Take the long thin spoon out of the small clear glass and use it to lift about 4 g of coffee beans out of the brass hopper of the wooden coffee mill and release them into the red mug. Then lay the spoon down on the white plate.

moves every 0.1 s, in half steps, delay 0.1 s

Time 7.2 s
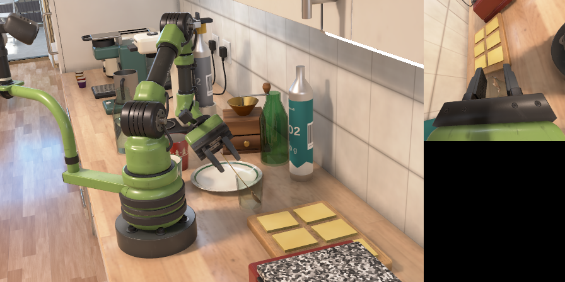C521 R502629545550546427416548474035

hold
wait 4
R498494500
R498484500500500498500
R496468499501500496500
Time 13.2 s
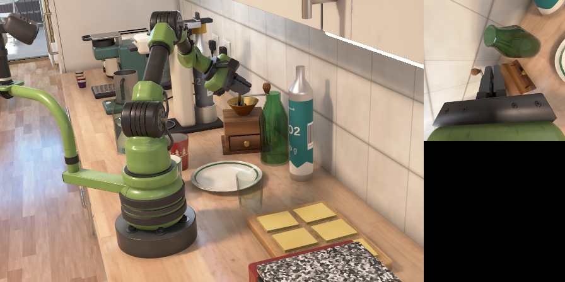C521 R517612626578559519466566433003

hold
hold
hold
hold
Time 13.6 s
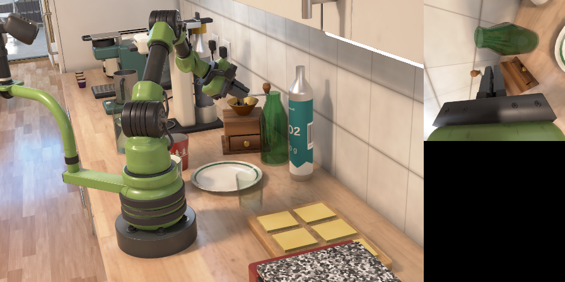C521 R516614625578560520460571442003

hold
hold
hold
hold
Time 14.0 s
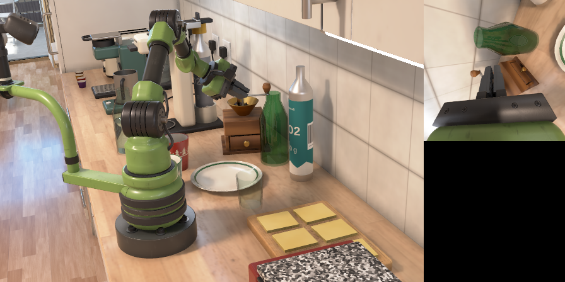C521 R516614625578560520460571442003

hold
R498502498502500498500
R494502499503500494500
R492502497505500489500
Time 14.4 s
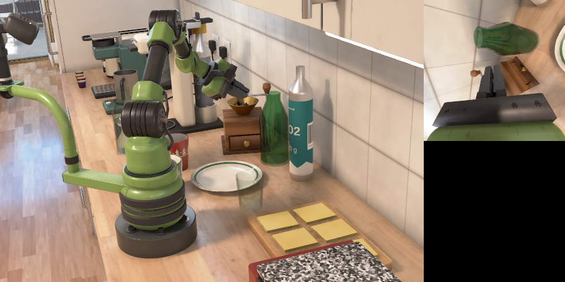C521 R516614625578559520461572442003

R488504498504500487500
R488504498506500487500
R488504500506500487500
R488504500506500485500
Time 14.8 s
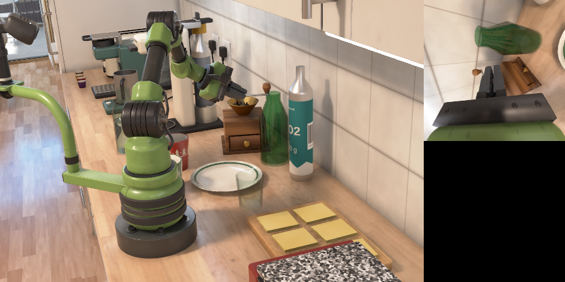C521 R514614624582553522466576445003

R488504500506500485500
R488504498506500485500
R488506500506500485500
R488506500506500485500
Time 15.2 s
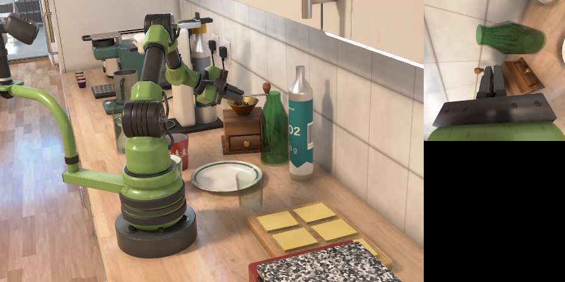C521 R512615624586545524472581448003

R490506499506500485500
R490506499506498485500
R490506499506498485500
R492504501506496485500
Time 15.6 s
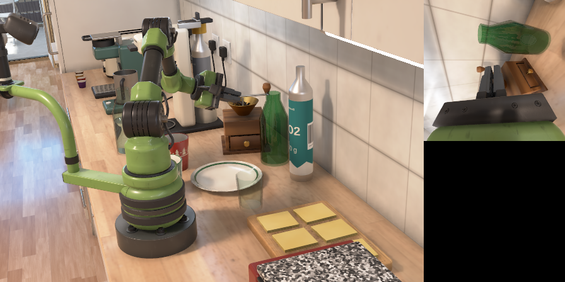C521 R511616624590536525479585452003

R494504501504494485500
R494502501502494486500
R496502499502494486500
R496502499502494486500
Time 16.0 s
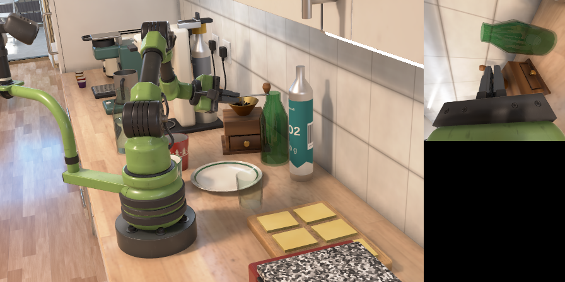C521 R510616624592527528488588454003

R496502499502494486500
R496502500502494484500
R496502500502494484500
R498502500502494484500
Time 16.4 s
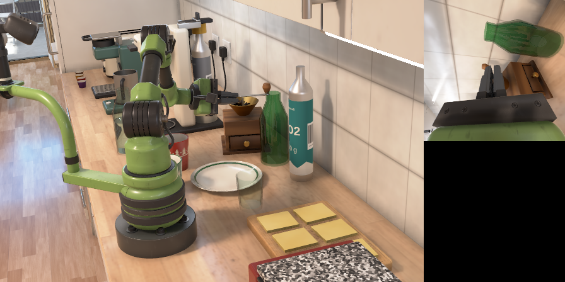C521 R510616624593519531497590456003

R498502498502494486500
R498502498504494485500
R500504498504494487500
R502506500507494491500
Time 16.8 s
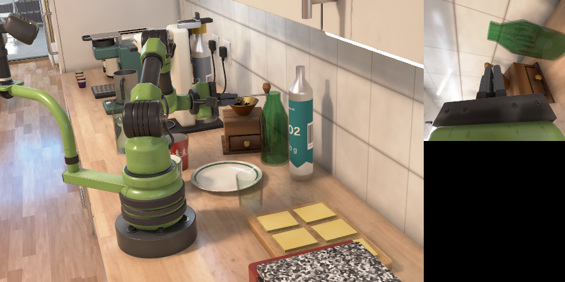C521 R509617624594510534506590458003

R504510500509494495500
R506512499514496500500
R508514499514496502500
R508514499515496504500
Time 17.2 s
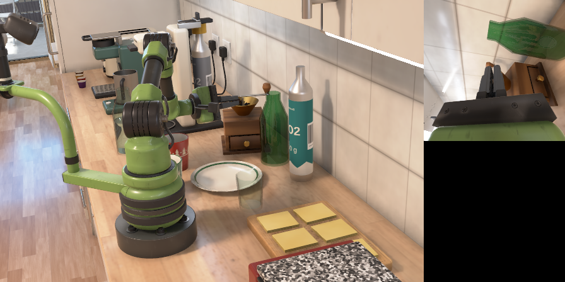C521 R510618624593505537510592462003

R508514499515496504500
R508512499515496504500
R506512501512496502500
hold
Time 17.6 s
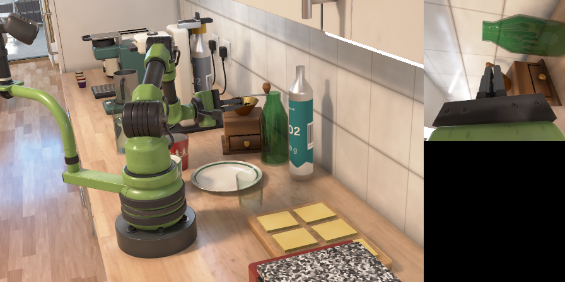C521 R511620624592504540509595471003

hold
R502502500
hold
hold
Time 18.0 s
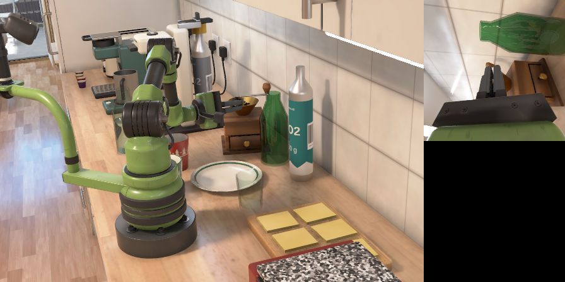C521 R511621624591503540509596474003

R500500500500500500500
hold
hold
hold
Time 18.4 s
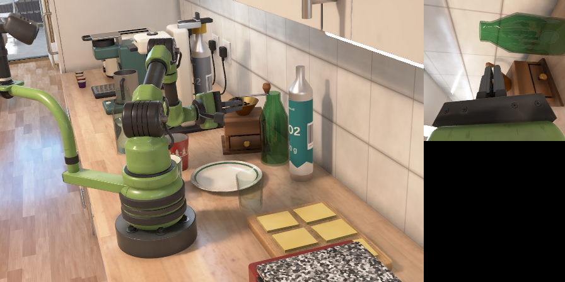C521 R512621624591503540508596474003

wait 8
R496498500
R490494501498502502500
R484486500496506502500
R478480499493508505500
R477476495491510505500
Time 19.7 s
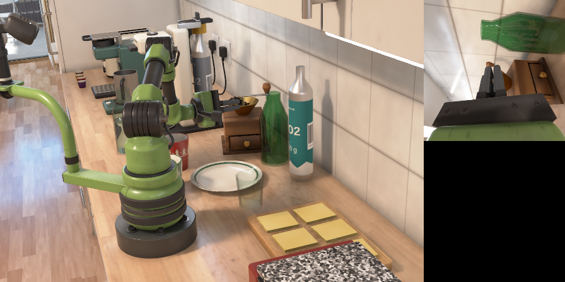C521 R510620624592504539507596473003

R477476491490510503500
R482474488494510503500
R489474489498508500500
R495472491
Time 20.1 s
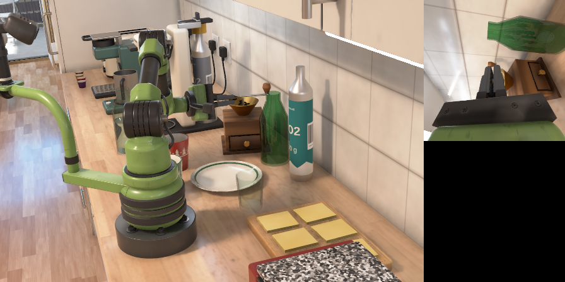C521 R507616623594508535504595468003

R497470494504502498500
R498474496
R498478498
R500488498504502500500
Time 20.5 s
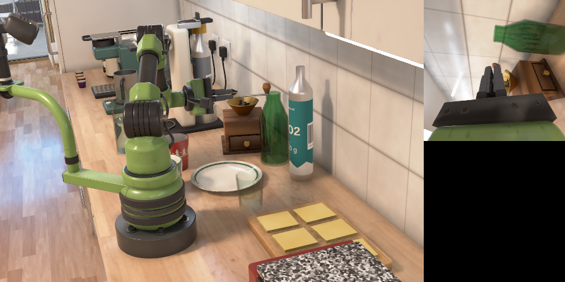C521 R506612622594507533504595469003

R500494500
R500498500502500500500
hold
hold
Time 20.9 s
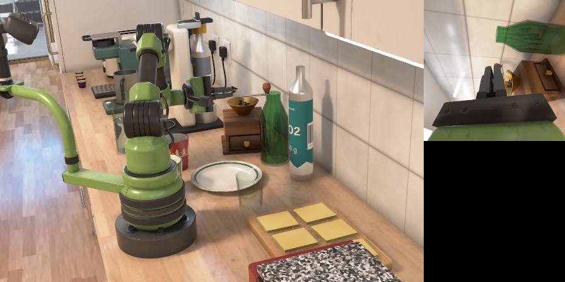C521 R506611622594506532504595470003

hold
R500498500500498500500
R498498502500496500500
R496498502500490500500
R495498505500486500500
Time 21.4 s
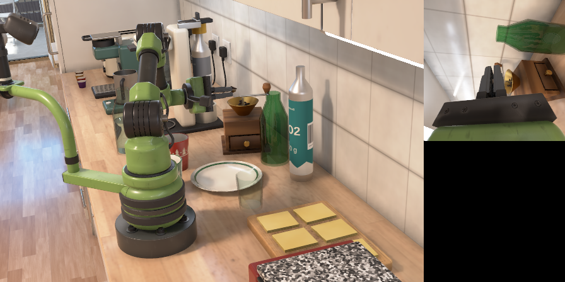C521 R506610622594506534504595470003

R491496505500478500500
R489496507500474500500
R485496510500468500500
R483494512500464500500
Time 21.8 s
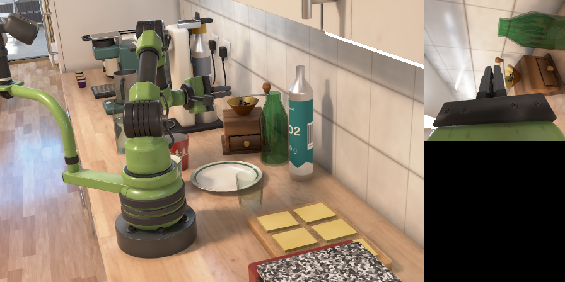C521 R504610623589506544508595471003

R483494512500462500500
R481494512500460500500
R479494513500458500500
R477496513500458502500
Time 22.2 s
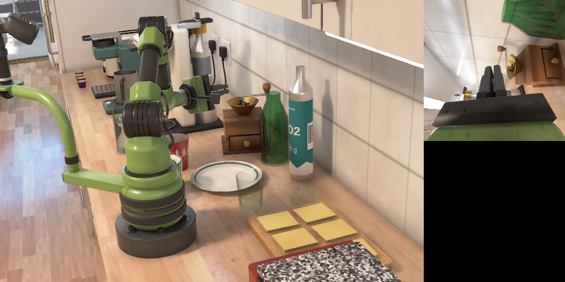C521 R502609625578506562514595473003

R477496513500458502500
R475496513500458500500
R473498511500458500500
R471498512500458500500
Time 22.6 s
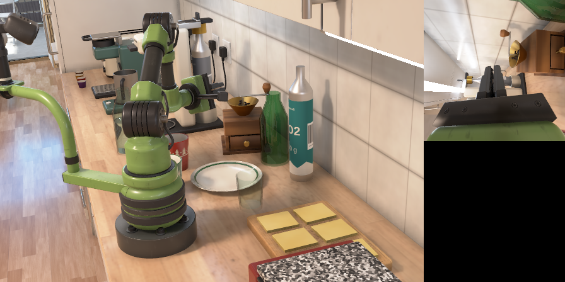C521 R498608627562507578519595477003

R469500512500458500500
R469500512500458500500
R467502510500458500500
R465502510500458500500
